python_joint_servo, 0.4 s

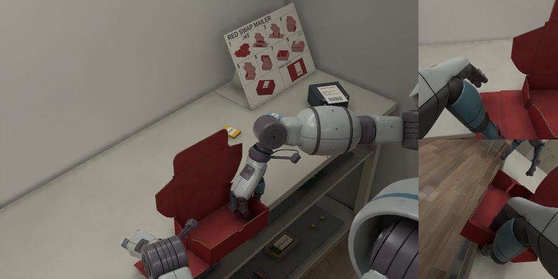R joints 73 40 -61 103 75 -70 -35, 635 -71 22, -1 -13 -99, 8 99 -13, 4, tips 20 42 153, 28 65 153, 6 67 153. L joints 29 34 -2 120 38 -71 41, 651 261 80, 10 -46 -88, -98 -21 0, 119, tips 21 13 152, 30 -130 154, 6 -129 154. Torso joints 444. Base. Camera -90 835 1154, 56 -57 -60, -71 -70 0
right.servo_j([1.269, 0.695, -1.060, 1.793, 1.304, -1.221, -0.607])
right.gripper.move(0.004)
right.move_thumb(0.020, 0.042, 0.153)
right.move_index(0.028, 0.065, 0.153)
right.move_middle(0.006, 0.067, 0.153)
left.servo_j([0.502, 0.586, -0.036, 2.102, 0.664, -1.234, 0.721])
left.gripper.move(0.119)
left.move_thumb(0.021, 0.013, 0.152)
left.move_index(0.030, -0.130, 0.154)
left.move_middle(0.006, -0.129, 0.154)
torso.move(0.444)
base.move(0.000, 0.000, 0.000)

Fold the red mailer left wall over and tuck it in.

right.servo_j([1.260, 0.698, -1.068, 1.786, 1.288, -1.213, -0.614])
right.gripper.move(0.000)
right.move_thumb(0.025, 0.071, 0.142)
right.move_index(0.029, 0.051, 0.147)
right.move_middle(0.006, 0.060, 0.150)
left.servo_j([0.369, 0.525, -0.034, 2.244, 0.329, -1.210, 0.829])
left.gripper.move(0.104)
left.move_thumb(0.021, 0.000, 0.153)
left.move_index(0.030, -0.121, 0.155)
left.move_middle(0.006, -0.119, 0.155)
